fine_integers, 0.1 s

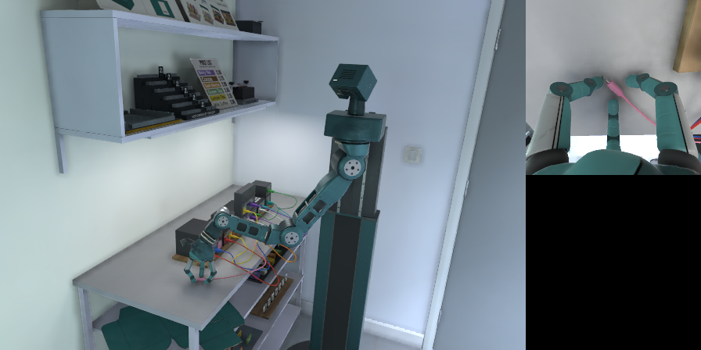R 358 -461 856, 3 -7 -100, -82 57 -7, 40, tips 0 -26 152, 26 15 153, -24 14 151. Base. Camera 1442 230 1671, -88 -37 -30, -39 92 4
35764,-46130,85593,14442,-27789,1252,3985,0,-2638,15240,2609,1507,15275,-2438,1408,15113,0,0,0

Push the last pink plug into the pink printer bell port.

35812,-46005,85682,14469,-27774,1196,4426,0,-2667,15285,2519,1412,15353,-3018,1796,15495,2,0,1
